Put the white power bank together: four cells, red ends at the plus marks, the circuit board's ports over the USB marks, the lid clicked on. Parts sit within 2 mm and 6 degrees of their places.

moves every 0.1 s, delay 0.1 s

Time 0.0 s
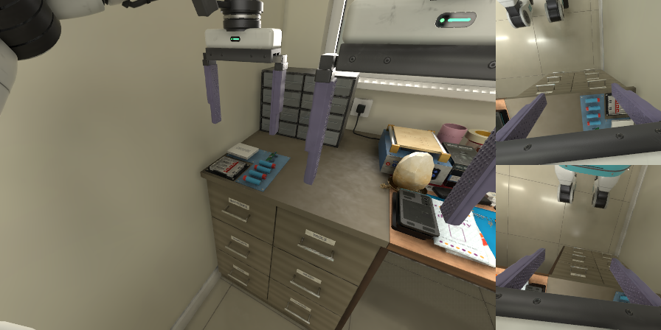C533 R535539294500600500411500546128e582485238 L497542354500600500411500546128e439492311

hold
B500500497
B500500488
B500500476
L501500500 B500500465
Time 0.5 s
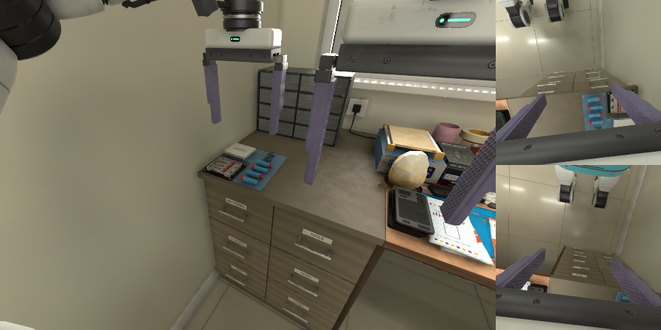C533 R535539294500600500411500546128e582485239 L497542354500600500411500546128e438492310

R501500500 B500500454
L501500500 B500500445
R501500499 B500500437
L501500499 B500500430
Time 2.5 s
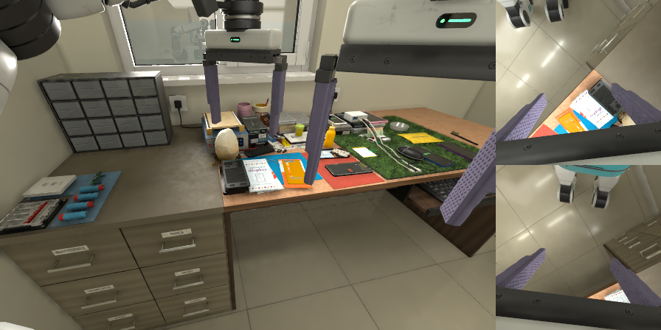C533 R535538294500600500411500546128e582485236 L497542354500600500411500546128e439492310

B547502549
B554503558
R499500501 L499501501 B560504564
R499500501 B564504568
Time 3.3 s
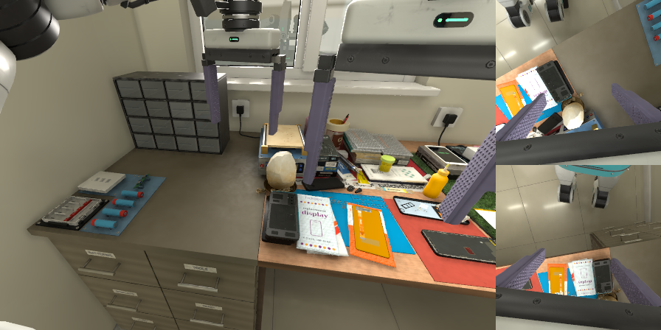C533 R535539294500600500411500546128e581485233 L497542354500600500411500546128e439492309

B548502552
B539502542
L500499499 B528501531
B517500518
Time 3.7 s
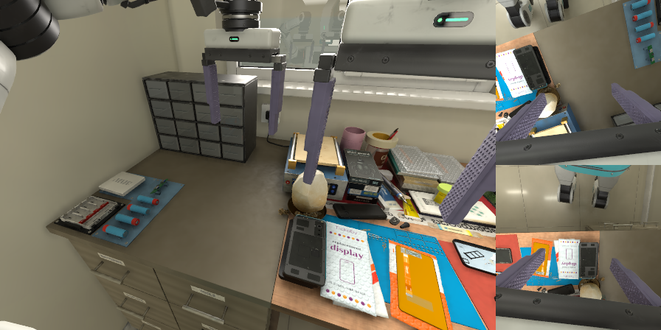C533 R535539294500600500411500546128e582485235 L497542354500600500411500546128e438492309

hold
R501499498 L502499499
hold
R500500500
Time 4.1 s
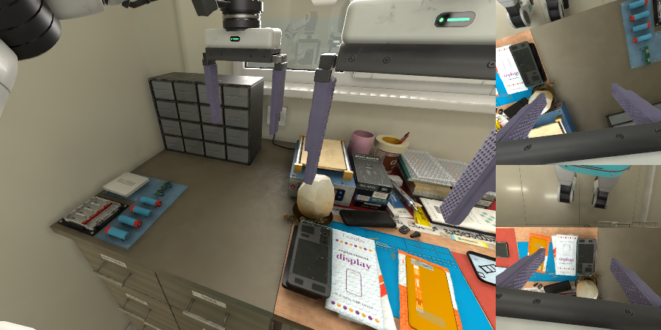C533 R535538294500600500411500546128e582485238 L497542354500600500411500546128e439492311

hold
hold
hold
L495504500500500500460
L488508500500499500460
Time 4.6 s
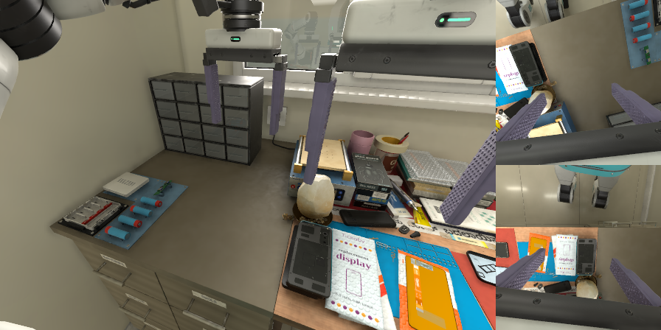C533 R535539294500600500411500546128e582485238 L497542354500600500411500546128e439492311

L477515500500499500460
L467522500500498499500
L457529500499498499460
L451533500499498499477
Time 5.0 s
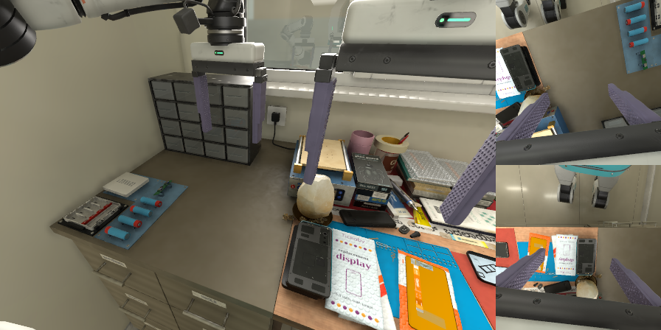C533 R535539294500600500411500546128e582485238 L488548354500600500410500544104e428495311

L449534500499497499500e450529497
L449534499499497500500e453531494
L450535499499497500500e456535492
L450534500500497500500e459538489
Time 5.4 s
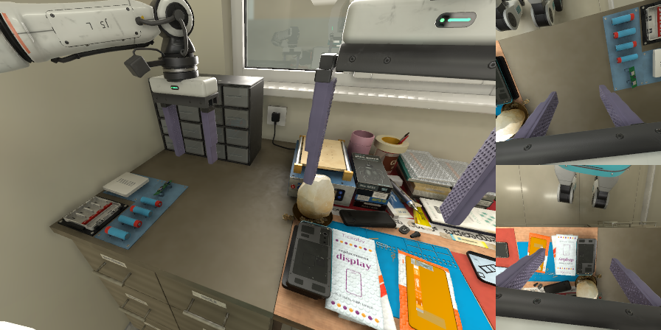C533 R535539294500600500411500546128e583485238 L466563354502600499409502541081e406507309

L449535500500497500500e462537485
L449535500499498500500e466537483
L450535500499498500500e470537481
L452536500499497500500
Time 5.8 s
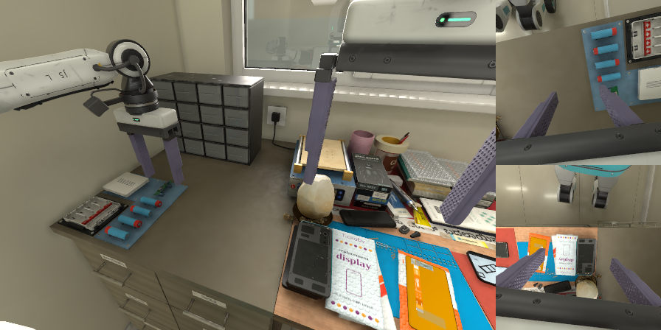C533 R535539294500600500411500546128e583485238 L444578354503600499407503537081e389523303

L459535500
L469532499500498500500
L482525499
L492517500
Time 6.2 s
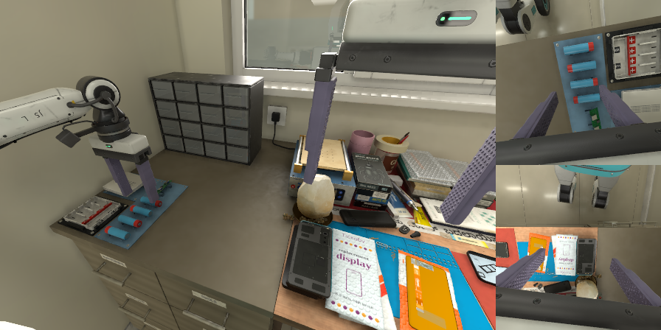C533 R535538294500600500411500546128e582485238 L426593354504600498406505534081e380536295

L497508501
L499502500
L500500500
hold
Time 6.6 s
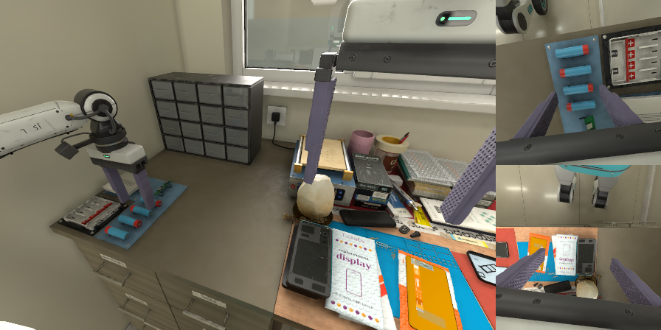C533 R535538294500600500411500546128e582485238 L424598354504600499406504534081e379538294

L500501500
L500505500
L501510500
L501512499
L500512499500500500477
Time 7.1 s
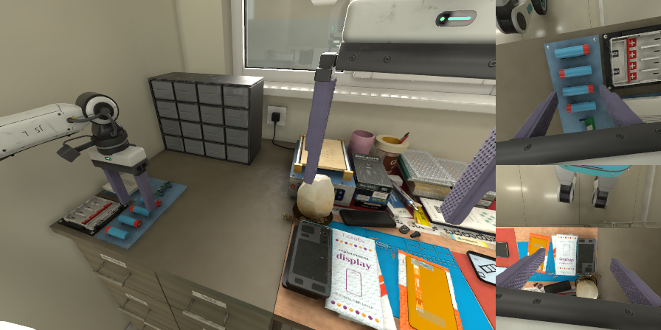C533 R535538294500600500411500546128e582485238 L424600354504600499406504534081e379538294

L500508500
hold
hold
L500500500
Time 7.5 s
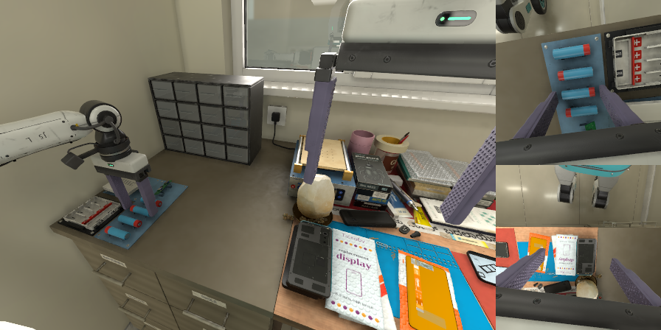C533 R535538294500600500411500546128e582485238 L424603354504600499406504534081e379539293

hold
hold
L500500500500500500493
hold
L500500500500500500504
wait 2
L500494500
L499487500500498500500
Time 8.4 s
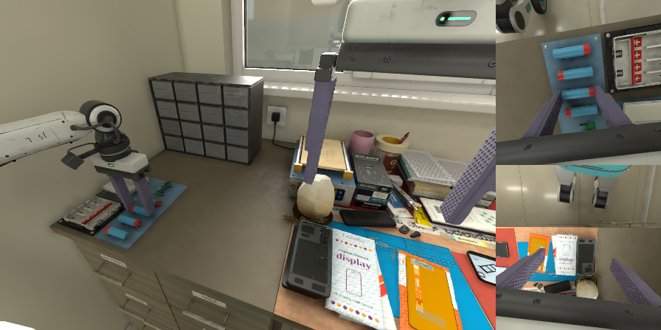C533 R535538294500600500411500546128e582485238 L424603354504600499406504534064e379539293

L497481500500491500500
L493479499499483501500
L486485498499470501500
L481493496499458502500
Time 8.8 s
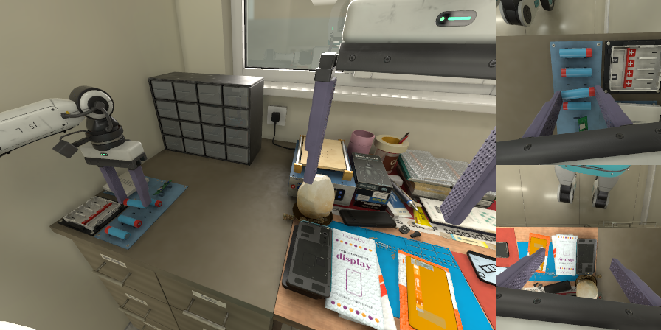C533 R535538294500600500411500546128e582485238 L422595354504600499401504515064e378539293

L479499496499452502500
L479500496499451502500
L479500496499452502500
L479500496500452501500
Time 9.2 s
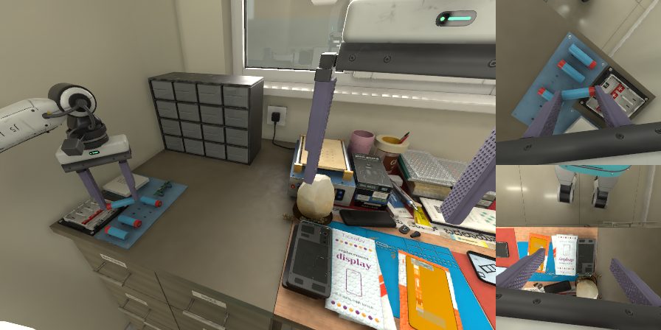C533 R535538294500600500411500546128e582485238 L413594352502600499416501446064e376542289

L479500496500452501500
L479500497500452502500
L479500497500451502500e498509493
L479500496501451501500
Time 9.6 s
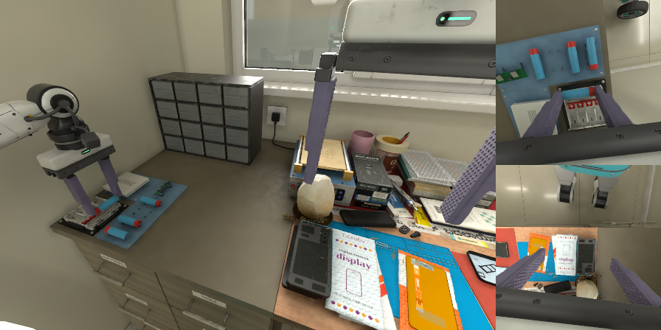C533 R535538294500600500411500546128e582485238 L404594350500600500473500404064e374546285

L479500496501452501500
L479500495501452501500
L479500496501452501500
L479500496501452501500
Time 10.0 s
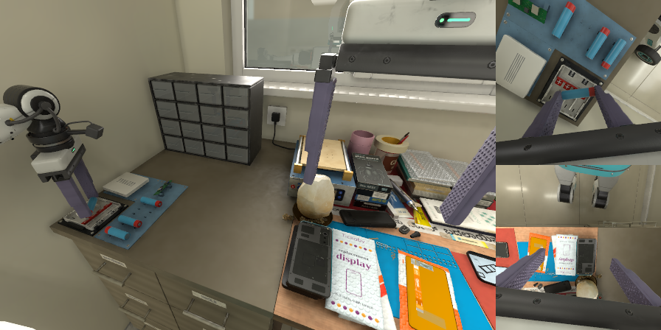C533 R535539294500600500411500546128e582485238 L395595349498600501544502410064e372550281

L480501497502453501500
L481503497502457501500
L487505498501469501500
L492506499501482501500
